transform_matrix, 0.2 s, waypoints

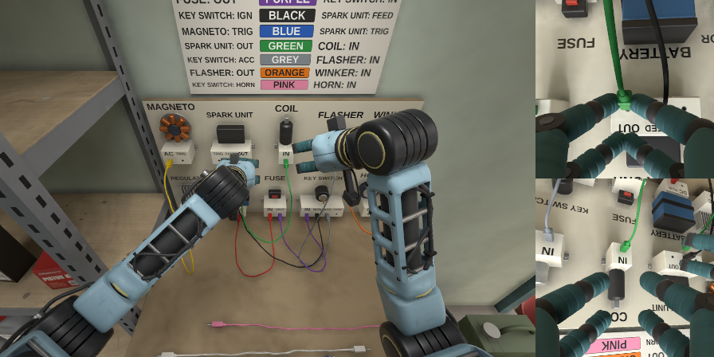R 559 -89 1198, 74 27 -61, -35 94 0, 23, tips 18 -19 131, 19 20 131, -19 19 131, -19 -20 131. L 633 64 1103, 88 -4 -48, 6 100 2, 6, tips 19 11 129, 19 -11 130, -19 -5 130, -19 5 129. Base. Head 0 41. Camera 139 0 1500, 75 0 -66, 0 -100 0
right matrix: -0.575 -0.346 0.742 0.559 -0.213 0.938 0.272 -0.089 -0.790 -0.002 -0.613 1.198; gripper: 0.023; thumb: 0.018 -0.019 0.131; index: 0.019 0.020 0.131; middle: -0.019 0.019 0.131; ring: -0.019 -0.020 0.131
left matrix: -0.478 0.057 0.877 0.633 0.042 0.998 -0.042 0.064 -0.877 0.017 -0.480 1.103; gripper: 0.006; thumb: 0.019 0.011 0.129; index: 0.019 -0.011 0.130; middle: -0.019 -0.005 0.130; ring: -0.019 0.005 0.129
base: 0.000 0.000 0.000
head: 0.001 0.714

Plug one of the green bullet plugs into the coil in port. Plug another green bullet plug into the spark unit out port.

right matrix: -0.575 -0.345 0.742 0.559 -0.213 0.938 0.272 -0.089 -0.790 -0.002 -0.613 1.198; middle: -0.019 0.021 0.131
left matrix: -0.450 0.077 0.890 0.652 0.055 0.997 -0.059 0.065 -0.891 0.022 -0.453 1.104; gripper: 0.000; thumb: 0.019 -0.006 0.121; index: 0.019 0.016 0.115; middle: -0.019 0.020 0.113; ring: -0.019 -0.020 0.114
head: 0.003 0.713
